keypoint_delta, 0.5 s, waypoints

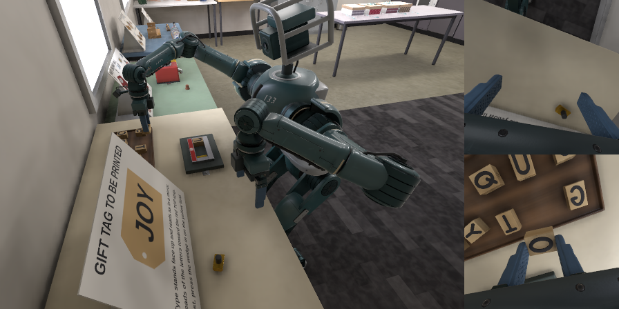R -346 534 900, -1 100 -1, -12 0 99, 39. L 38 482 494, 0 100 0, 36 0 -93, 110. Base. Camera 1463, -1 60 80, 100 1 0

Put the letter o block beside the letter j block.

R594489475535500529466499470 L500500500 B500500500
